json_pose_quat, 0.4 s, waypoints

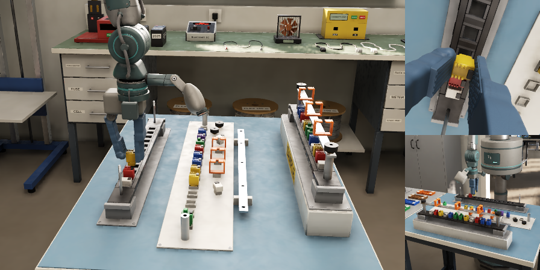R 513 67 78, 0 0 -100, 98 18 0, 21. Base. Camera 875 -800 504, -22 90 -38, 97 24 1
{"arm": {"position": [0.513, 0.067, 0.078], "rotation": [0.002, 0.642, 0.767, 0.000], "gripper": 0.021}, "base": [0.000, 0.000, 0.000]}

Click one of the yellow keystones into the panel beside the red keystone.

{"arm": {"position": [0.511, 0.067, 0.075], "rotation": [-0.004, 0.642, 0.766, -0.001], "gripper": 0.000}}
